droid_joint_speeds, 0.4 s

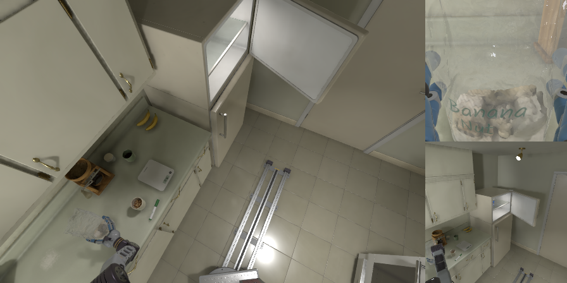R joints 54 68 98 159 74 -85, 695 -577 1011, 83 -56 -5, -56 -83 1, 115, tips 18 -65 150, 18 66 149, -18 66 149, -18 -66 149. Torso joints 574. Base. Camera -27 -420 2251, -1 -47 -88, -99 11 -4

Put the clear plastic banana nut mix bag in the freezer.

[0.00, 0.00, 0.00, 0.00, 0.00, 0.00, 0.59, 0.000, 0.072, 0.001, 0.000, -0.045, 0.003, 0.000, -0.046, 0.003, 0.000, 0.047, 0.003, 0.000, 0.000, 0.000, 0.000]
